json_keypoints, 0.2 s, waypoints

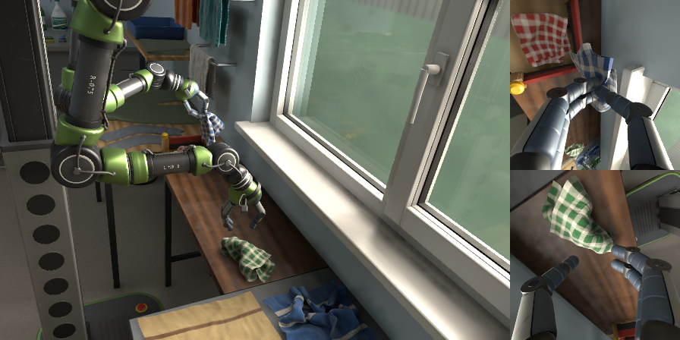R 387 -232 122, 3 8 -100, -94 34 0, 47, tips 0 -33 146, 12 32 147, -12 31 147. L 453 342 236, 55 -9 -83, 82 -13 55, 0, tips 0 8 143, 12 -2 146, -12 -2 145. Base. Camera -38 -1076 822, 41 77 -48, 90 -42 10
{"right": {"points": [383.6, -241.6, 241.6, 418.9, -243.6, 122.1, 355.9, -220.6, 122.0], "thumb": [0.0, -32.7, 145.6], "index": [11.5, 31.5, 146.5], "middle": [-11.5, 31.4, 146.7]}, "left": {"points": [387.0, 353.0, 335.9, 460.9, 341.0, 241.5, 444.4, 343.6, 230.4], "thumb": [0.0, 8.1, 142.5], "index": [11.5, -2.1, 145.8], "middle": [-11.5, -1.9, 145.4]}, "base": [0.0, 0.0, 0.000]}

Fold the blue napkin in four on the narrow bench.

{"right": {"points": [383.8, -241.7, 241.6, 419.0, -243.7, 122.1, 355.9, -220.6, 122.0], "thumb": [0.0, -32.8, 145.5], "index": [11.5, 31.8, 146.8], "middle": [-11.5, 31.5, 146.6]}, "left": {"points": [376.0, 389.0, 318.3, 452.5, 390.8, 225.3, 436.1, 390.4, 213.9], "thumb": [0.0, -16.7, 127.2], "index": [11.5, 20.8, 132.2], "middle": [-11.5, 19.5, 132.4]}, "base": [0.1, -0.1, 0.000]}
